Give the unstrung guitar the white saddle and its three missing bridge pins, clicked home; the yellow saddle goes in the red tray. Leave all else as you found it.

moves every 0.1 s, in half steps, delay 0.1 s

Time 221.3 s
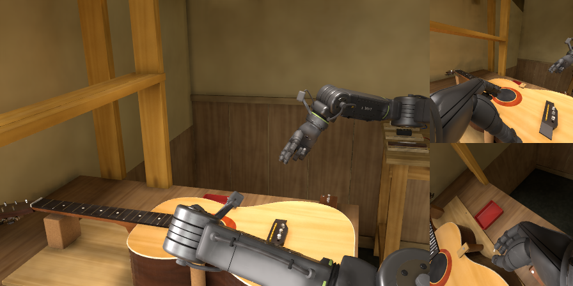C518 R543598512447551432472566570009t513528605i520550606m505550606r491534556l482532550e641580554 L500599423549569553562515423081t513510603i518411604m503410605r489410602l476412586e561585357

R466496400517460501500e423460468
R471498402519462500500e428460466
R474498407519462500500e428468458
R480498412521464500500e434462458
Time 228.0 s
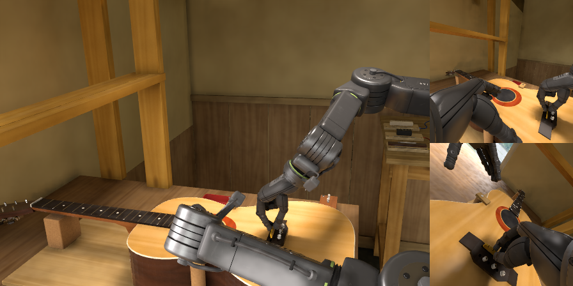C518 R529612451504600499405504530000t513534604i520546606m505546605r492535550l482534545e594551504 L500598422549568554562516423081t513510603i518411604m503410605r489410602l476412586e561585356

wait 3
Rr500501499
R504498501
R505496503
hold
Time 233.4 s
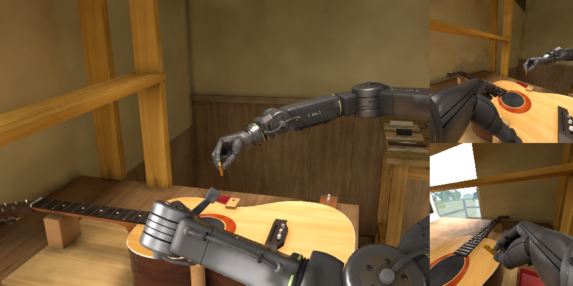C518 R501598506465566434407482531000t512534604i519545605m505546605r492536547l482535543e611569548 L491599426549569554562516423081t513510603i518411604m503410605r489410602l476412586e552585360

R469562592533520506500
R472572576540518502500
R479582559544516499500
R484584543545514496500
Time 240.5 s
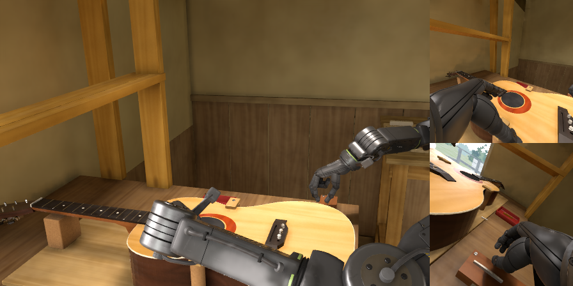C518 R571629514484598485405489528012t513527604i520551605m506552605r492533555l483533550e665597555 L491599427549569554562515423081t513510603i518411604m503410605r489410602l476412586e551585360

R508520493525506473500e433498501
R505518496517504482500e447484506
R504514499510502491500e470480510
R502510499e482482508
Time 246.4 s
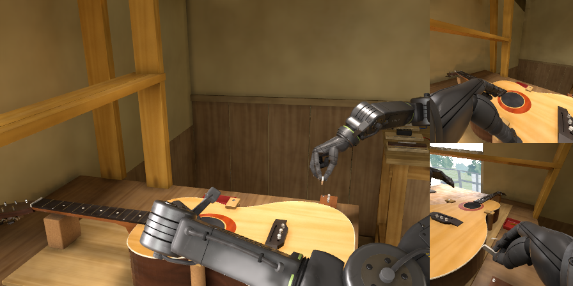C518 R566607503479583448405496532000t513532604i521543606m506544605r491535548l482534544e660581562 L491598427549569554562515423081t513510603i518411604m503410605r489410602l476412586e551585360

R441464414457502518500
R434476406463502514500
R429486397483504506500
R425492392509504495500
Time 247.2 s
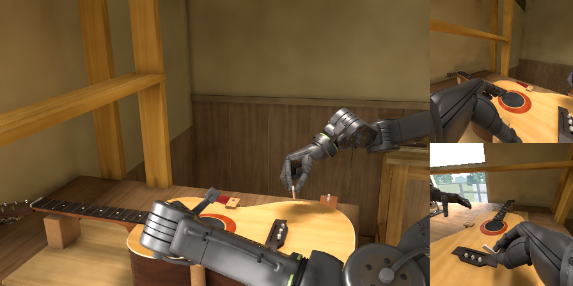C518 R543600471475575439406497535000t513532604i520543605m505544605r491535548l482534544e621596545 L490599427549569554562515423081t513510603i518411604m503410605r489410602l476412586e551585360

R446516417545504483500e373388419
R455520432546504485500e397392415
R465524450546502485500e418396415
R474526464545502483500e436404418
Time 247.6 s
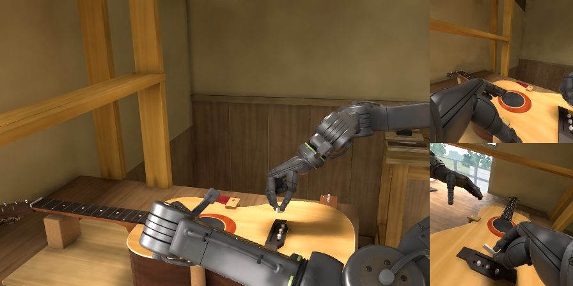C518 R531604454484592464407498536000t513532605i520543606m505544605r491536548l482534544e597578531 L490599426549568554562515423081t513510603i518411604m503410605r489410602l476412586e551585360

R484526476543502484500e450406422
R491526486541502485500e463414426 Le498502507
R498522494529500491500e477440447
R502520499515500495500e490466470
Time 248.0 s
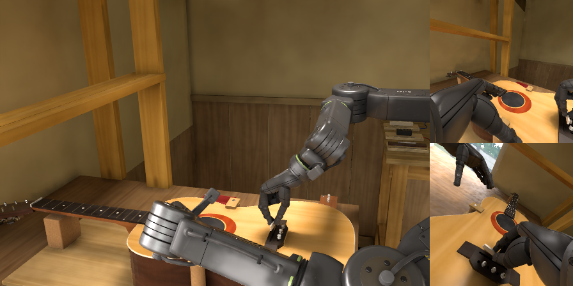C518 R528610451493599488407498536000t513532605i520543606m505544605r491536548l482534544e587562518 L490599426549568554562516423081t513510603i518411604m503410605r489410602l476412586e551585360

R503516503e495482485
R503512503e497490490
Re498492494
hold
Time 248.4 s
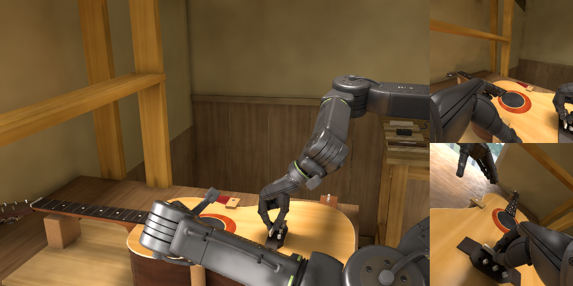C518 R528613451494600492407497536000t513532605i520543606m505544605r491536548l482534544e586556514 L490598426549568554562516423081t513510603i518411604m503410605r489410602l476412586e551585360

R504500501
hold
hold
hold
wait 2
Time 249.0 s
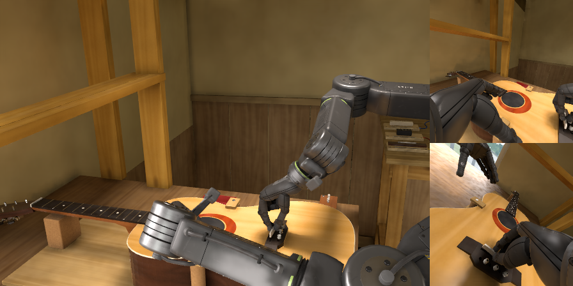C518 R528613451494600492407497536000t513532605i520543606m505544605r491536548l482534544e586556514 L491599426549568554562516423081t513510603i518411604m503410605r489410602l476412586e552585360

R503498503
hold
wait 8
R502500499504496501500e496492489
R499502498508492499500e498480486
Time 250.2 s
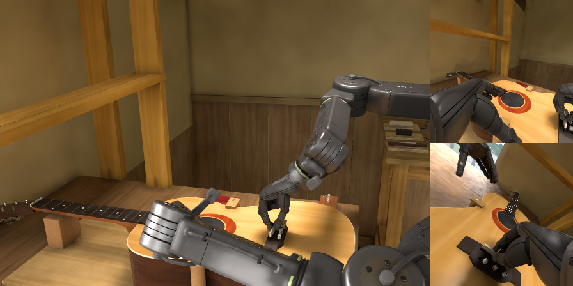C518 R528613451494600492407497536000t513532605i520543606m505544605r491536548l482534544e586556514 L491599426549568554562516423081t513510603i518411604m503410605r489410602l476412586e552585360

R500502500508494499500
hold
R503498501
hold
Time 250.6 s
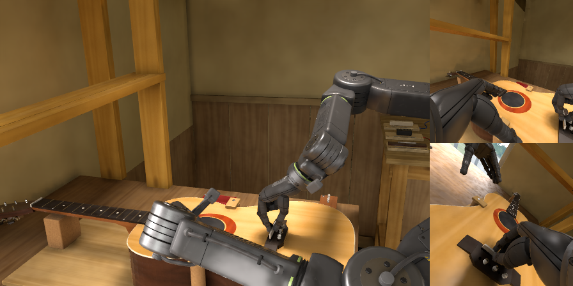C518 R528613451495600496406496533000t513532605i520543606m505544605r491536548l482534544e586553512 L491599426549568554562516423081t513510603i518411604m503410605r489410602l476412586e551586360

hold
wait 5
R504500501502498499500
Re498492492
hold
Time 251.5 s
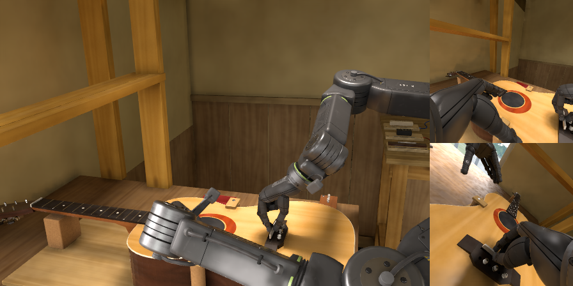C518 R528613451495600497405496532000t513532605i520543606m505544605r491536548l482534544e586553512 L491599426549568554562516423081t513510603i518411604m503410605r489410602l476412586e551586360

R503502501
hold
R503504501t501509497
R503504501
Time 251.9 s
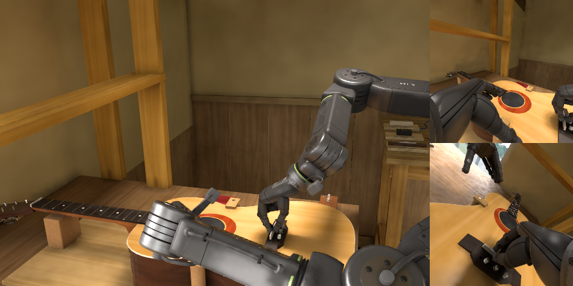C518 R528614451495600497405496532000t513532605i520543606m505544605r491536548l482534544e585552512 L491599426549568554562516423081t513510603i518411604m503410605r489410602l476412586e552585360

R503504501
R503504503
hold
R505502503504500499500
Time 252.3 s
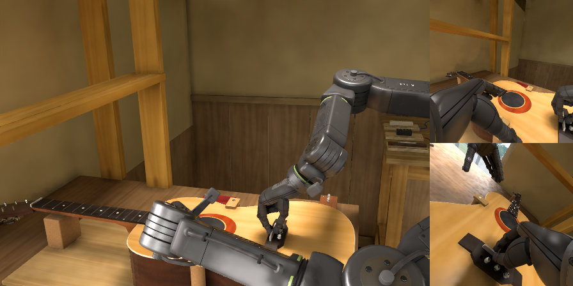C518 R528615451495600497405496532000t513532604i520543605m505544605r491536548l482534544e585552511 L491599426549568554562516423081t513510603i518411604m503410605r489410602l476412586e552585360

R504502501506500498500
R502502499510500497500
R501502497510500497500
R501500497508500499500
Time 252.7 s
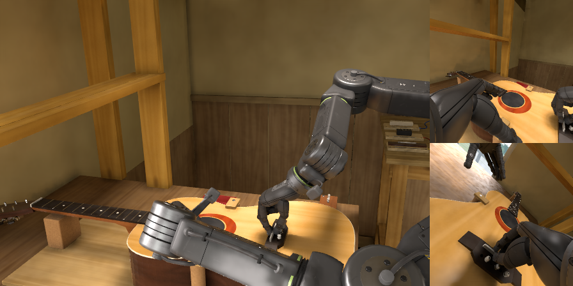C518 R528616451497600501405497532000t513532604i520543606m505544605r491536548l482534544e585552510 L491599426549568554562516423081t513510603i518411604m503410605r489410602l476412586e552585360

hold
hold
hold
Rt501504499i500498499m500498499
Rt500501500i500501500m500499500
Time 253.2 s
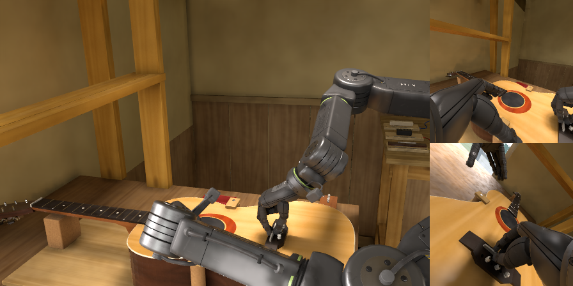C518 R528615451497600504405496532000t512532604i520543605m505544605r491536548l482534544e584552508 L491599426549568554562516423081t513510603i518411604m503410605r489410602l476412586e552585360

Rt500499500m500501500
Rt500498500i500501500m500502500
Rt500497500i500502500m500502500
Rt500496500i500503500m500503500
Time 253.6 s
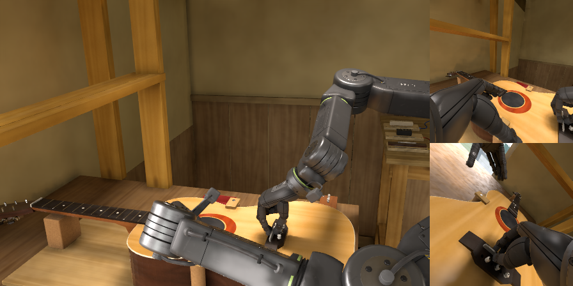C518 R528615451497600504405496532002t512531604i520545606m505545606r491536548l482534544e584552508 L491599426549568554562516423081t513510603i518411604m503410605r489410602l476412586e551585360

Rt500493500i499507499m500506499r500500501l500499502
R504500501t500492500l501498503
Ri500504500m500503500r500498504
Rt501494501r500499503l501499502
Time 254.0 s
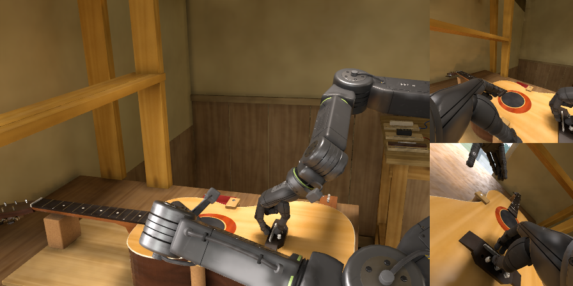C518 R528616451497600504405496532011t512527604i519551605m505551605r491536549l482533546e584552508 L491599426549568554562516423081t513510603i518411604m503410605r489410602l476412586e551585360

R503494501499500498500t501499500
R504482501497498497500t501500501r500500502l500500501e502484499
R504470501495498497500t500502501l500500501e507464502
R504460501494498496500t500503500r500500502l500500501e508452499
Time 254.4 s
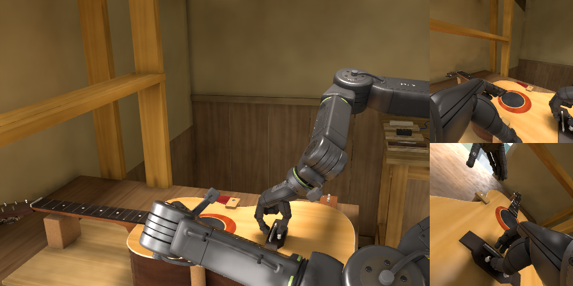C518 R528615451498600503405497531016t513523604i520552605m505551605r492535552l482532548e584551508 L490599426549568554562516423081t513510603i518411604m503410605r489410602l476412586e552585360

R504464501494498496500r500500502l500500501e508458499
Rl500500501
Rt500501500
Rr500499501l500500501
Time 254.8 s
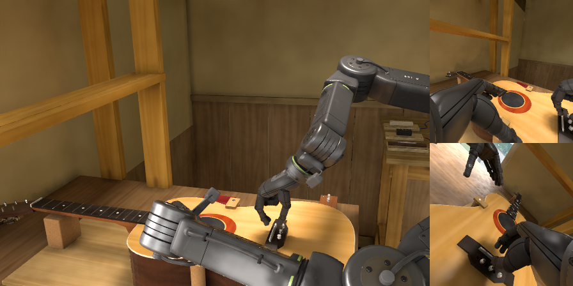C518 R528609451500600500405500530013t513526604i520552605m505551605r492534555l482532549e586544508 L491599426549568554562516423081t513510603i518411604m503410605r489410602l476412586e552585360

hold
hold
R504498501t500499500i500502500
Rt499491501i499511502m500494495
Rt499478502i497524502m499485479
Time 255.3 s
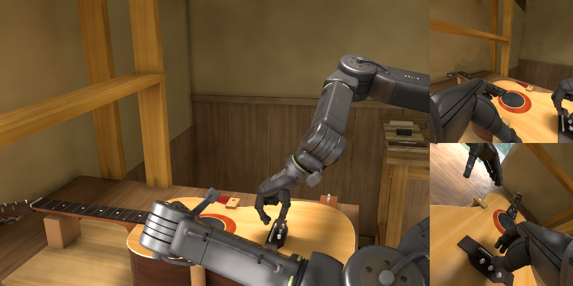C518 R528609451500600500405500530014t513526605i520553605m505551605r492533556l482532550e586544508 L491599426549568554562516423081t513510603i518411604m503410605r489410602l476412586e551585360

Rt500469500i495531499m500487467
Rt501471497i495526496m500493469
Ri495515496m501500479
Rm501500490
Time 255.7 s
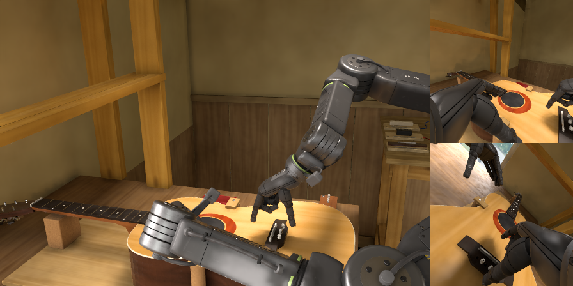C518 R528609451500600500405500530054t513495605i515586605m505537571r492533556l482532550e586544508 L491599426549568554562516423081t513510603i518411604m503410605r489410602l476412586e551585360

Rm500499494
Rm500499497
hold
R503492503499500503500t500509500i500495502
R504482505494500506500t500513496i500490499e507484508
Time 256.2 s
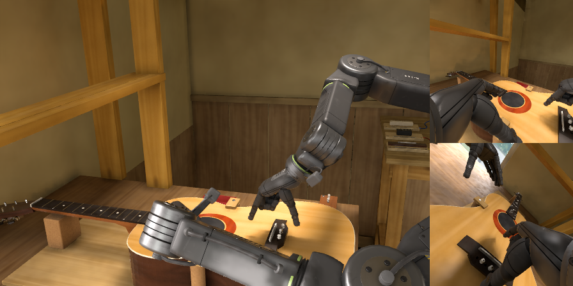C518 R528609451500600500405500530061t513490603i513589604m505536563r492533556l482532550e586544508 L491599426549568554562516423081t513510603i518411604m503410605r489410602l476412586e551585360

R504478511488500514500t499516490i500489497e512482525
R505480522478500522500t500513488i500488490e520490550
R505486534471500528500t500511491i500489488
R504492545468498531500t501511495i501490490
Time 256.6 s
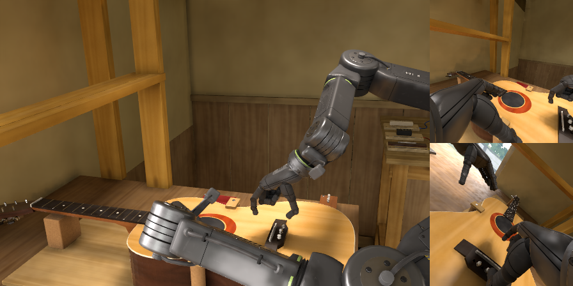C518 R528606452493600494405495530037t513507595i513576601m505536562r492533556l482532550e588541513 L491599426549568554562516423081t513510603i518411604m503410605r489410602l476412586e551585360

R504494551468496531500t501509498i501490495
R505496555466494532500t501511499i501491499
R504498558466492532500t501507500i501491500
R503500560469492533500t499499499i500499499m500500499r500500499
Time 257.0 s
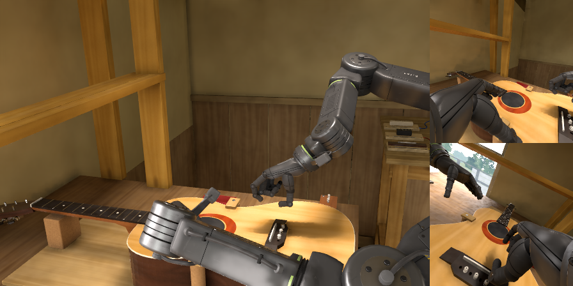C518 R528605460475593474406483531018t514519591i514562591m505536562r492533556l482532550e595545528 L491599426549568554562516423081t513510603i518411604m503410605r489410602l476412586e551585360

R504502558472492530500t499493500i500499500m500501500r500501500
R504502545476492524500t500498500i501496500e552570563
R505500534480492521500t501502501i501496501m500500501e555612554 Le499500504
R502500527483494518500t501504500i501496500e567680539
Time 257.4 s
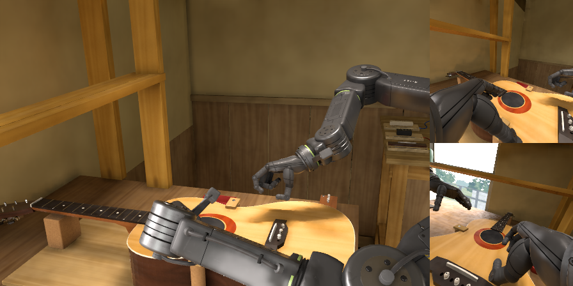C518 R528604469461581457409472530018t513517590i514559591m505537562r492534555l482532550e604556543 L491599427549568554562516423081t513510603i518411604m503410605r489410602l476412586e551585360

R500500538483494520500t501504500i500498500e588732514
R499506557482496523500t500504500r500499500e602724490
R500510571481496525500t500501499i500498499m500500499e602668484
R498516580484492522500t499500500i499500500e585594498
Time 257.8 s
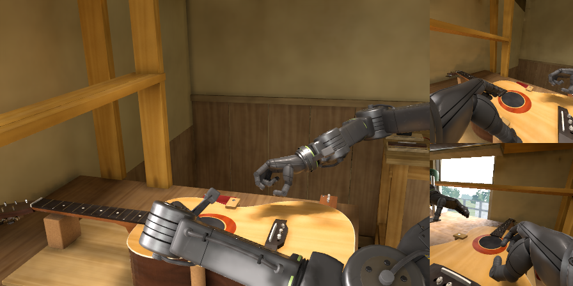C518 R527604473455572447411465529011t515522591i515555592m505536563r492534556l482532550e618589547 L490599426549568554562516423081t513510603i518411604m503410605r489410602l476412586e552585360

R497522587490486514500i500499500e564528517
R492534587500480500500t500503499i500497499m500500499r500501498l500501499e533464538
R491544583512476486500t501502500i500501500m500500501r500501500l500501500e503412547
R491552570520480477500i500501500m500500501e479392540
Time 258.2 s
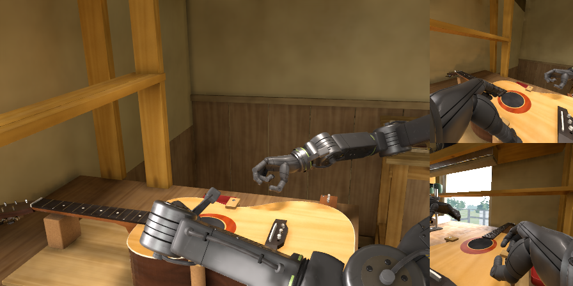C518 R526608487454565439412459524010t514523591i515553591m505536562r492534555l482532550e630598549 L491598426549568554562516423081t513510603i518411604m503410605r489410602l476412586e551585360

R493558557524484471500r500500501e466398526
R496560539527486466500e458420507
R498558526529488466500e454444494
R498554513531490465500e448460483
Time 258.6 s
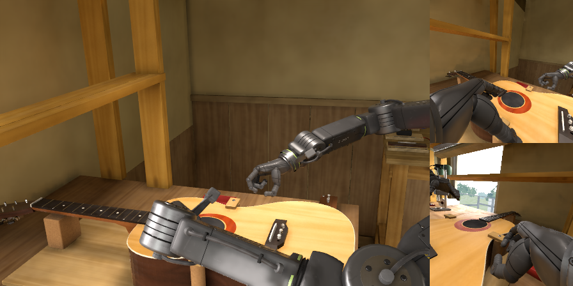C518 R525617497469576443405470510008t515525591i515554591m505536562r492534555l482533550e626581555 L491599427549569554562515423081t513510603i518411604m503410605r489410602l476412586e551585360

R497550505531492465500
R498548501528494468500
R499548498523496474500
R501548497515498482500
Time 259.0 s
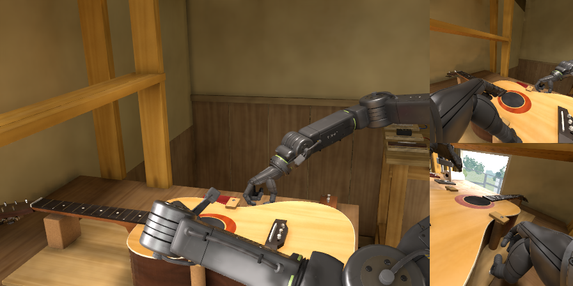C518 R525629500493590458400492500008t515525591i515554591m505536562r492534555l482533550e618576552 L491599427549569554562515423081t513510603i518411604m503410605r489410602l476412586e551585360

R502548499
R504542501
R504532501
R503522501
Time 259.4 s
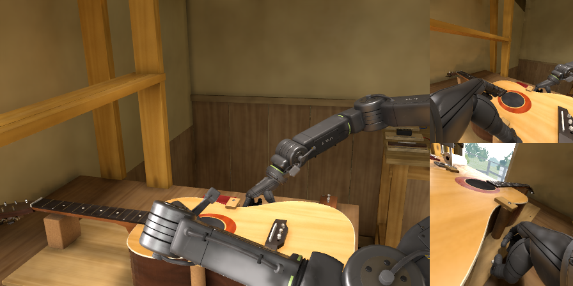C518 R525637500500593464400500499008t515525591i515554591m505536562r492534556l482533550e614578549 L491599426549568554562516423081t513510603i518411604m503410605r489410602l476412586e552585360

R502514499
R502508499
hold
hold
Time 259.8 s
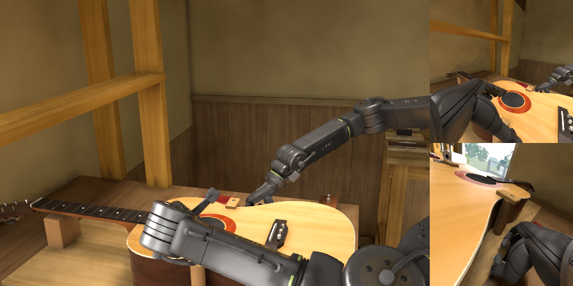C518 R525641500500593464400500499008t515525591i515554591m505536562r492534555l482533550e614579548 L491599426549569554562515423081t513510603i518411604m503410605r489410602l476412586e552585360

hold
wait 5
R504510499500496500500
R504522499500492500500
R504530499500490500500
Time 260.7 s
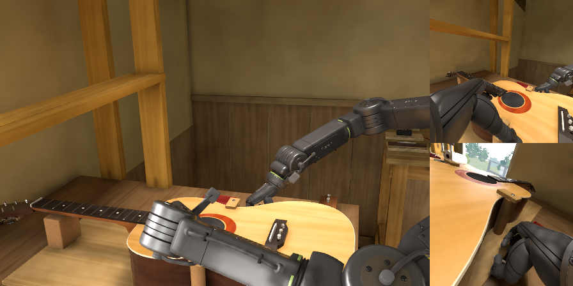C518 R525642500501593464400500498008t515525591i515554591m505536562r492534555l482533550e614580548 L491599426549568554562516423081t513510603i518411604m503410605r489410602l476412586e552585360

R504528501500492500500
R504520501
R504512501500496500500
hold
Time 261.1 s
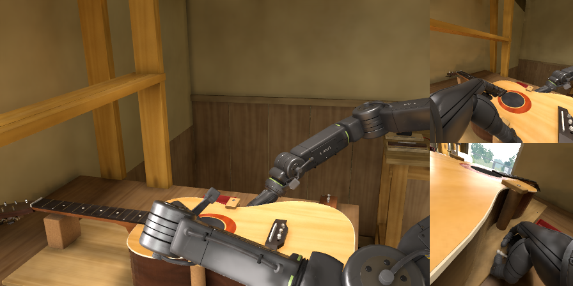C518 R525647500502593464400500493008t515525591i515554591m505536562r492534555l482533550e613582547 L491599427549568554562515423081t513510603i518411604m503410605r489410602l476412586e552585360

hold
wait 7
R502502499
R502504499503502501500
hold
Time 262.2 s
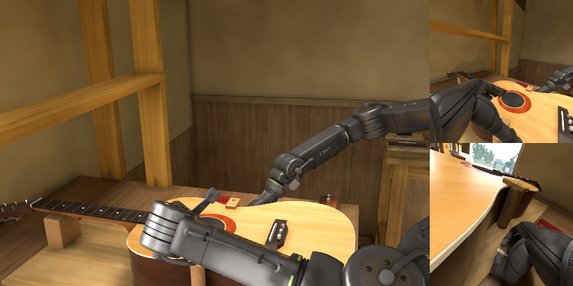C518 R525647500503593464400500492008t515525591i515554591m505536562r492534555l482533550e613582546 L491599426549568554562516423081t513510603i518411604m503410605r489410602l476412586e552585360

hold
R504500499500500500500t499499500
hold
hold
R503500501t500502501i500498501
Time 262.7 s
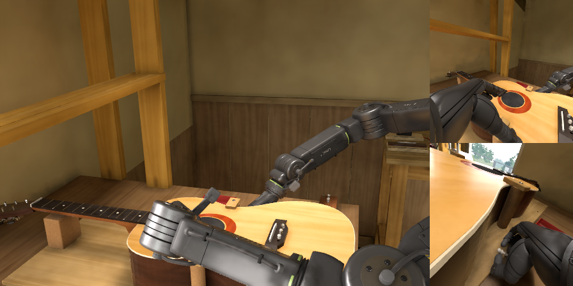C518 R525648500502594465400500493008t515525590i515554591m505536562r492534556l482533550e613582546 L491599426549568554562515423081t513510603i518411604m503410605r489410602l476412586e551585360

Rt500504501i500496501
Ri500495500
Rt500503500i501495500
Ri501495500
Ri501495500
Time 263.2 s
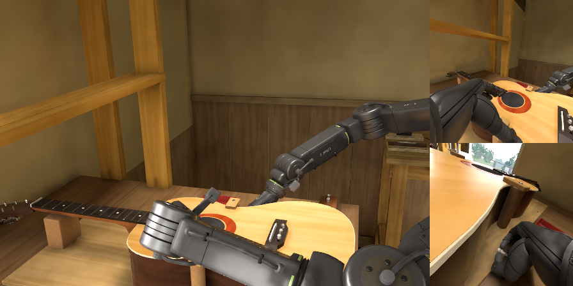C518 R525648500502594465400500493003t515528590i515550592m505536562r492534555l482533550e613582546 L491599426549568554562516423081t513510603i518411604m503410605r489410602l476412586e551585360

Rt499497500i500495500
Ri500497500
Rt500502499i500499499m500500499r500500499
Rm500500498r500500498l501500498
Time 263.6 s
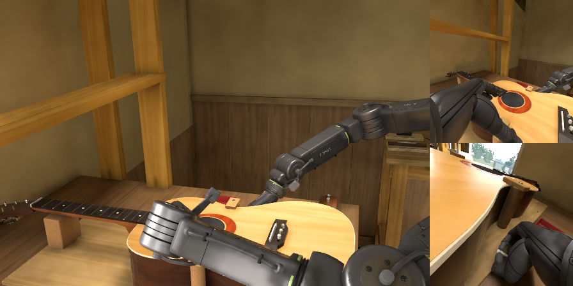C518 R525648500502594465400500493001t515527590i516545592m505536562r492534555l482533550e613582546 L491599426549568554562516423081t513510603i518411604m503410605r489410602l476412586e551585360

Ri500499499m500500497
Ri500498499r500500498
Rm500500497r500500498l500500498
R502496499r500500498
